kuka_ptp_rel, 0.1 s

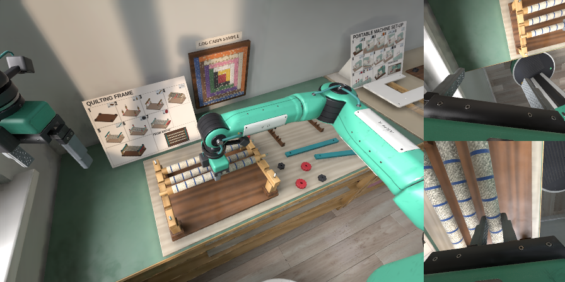R joints 89 34 -87 102 -91 92 -2, 575 -118 139, 0 0 -100, -94 34 0, 24. L joints 120 28 -96 68 112 -107 -3, 664 196 426, 0 0 -100, -71 -71 0, 110. Torso joints 581. Base. Camera 296 112 709, 52 -42 -75, -67 -74 -5

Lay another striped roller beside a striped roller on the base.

R: PTP_REL {A1 -0.25, A2 0.03, A3 -0.13, A4 0.05, A5 -0.25, A6 -0.22, A7 0.01}
R: GRIP(0.1)
